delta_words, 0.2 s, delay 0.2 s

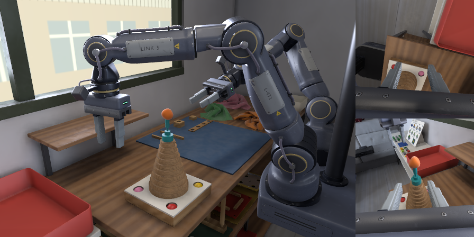R 68 255 885, -78 35 -52, -55 2 83, 48. L -173 282 631, 0 100 0, -89 0 46, 50. Base. Camera 591, 0 34 94, 100 0 0

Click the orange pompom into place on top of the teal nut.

done
